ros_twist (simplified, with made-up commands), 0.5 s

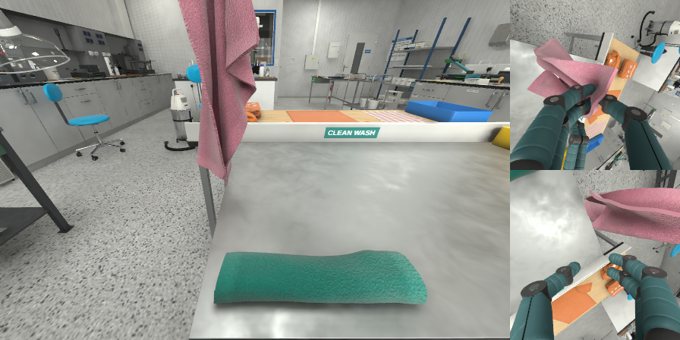R 526 -69 1175, 35 34 -87, 28 85 44, 40, tips 0 -30 146, 12 28 147, -12 25 147. L 514 67 1246, 62 2 -78, 75 24 61, 0, tips 0 8 147, 12 -7 148, -12 -5 148. Base. Head 0 30. Camera 199 0 1062, 87 0 -50, 0 -100 0

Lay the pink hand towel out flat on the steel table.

right_twist: {linear: {x: -0.030, y: -0.040, z: 0.002}, angular: {x: 0.10, y: -0.14, z: 0.34}}
right_gripper: {position: 0.049}
right_thumb: {thumb_x: 0.000, thumb_y: 0.000, thumb_z: 0.000}
right_index: {index_x: 0.000, index_y: 0.000, index_z: 0.000}
right_middle: {middle_x: 0.000, middle_y: 0.000, middle_z: 0.000}
left_twist: {linear: {x: 0.000, y: 0.000, z: 0.000}, angular: {x: 0.00, y: 0.00, z: 0.00}}
left_gripper: {position: 0.000}
left_thumb: {thumb_x: 0.000, thumb_y: 0.000, thumb_z: 0.000}
left_index: {index_x: 0.000, index_y: 0.000, index_z: 0.000}
left_middle: {middle_x: 0.000, middle_y: 0.000, middle_z: 0.000}
cmd_vel: {linear: {x: 0.000, y: 0.000}, angular: {z: 0.000}}
head: {pan: 0.00, tilt: 0.00}
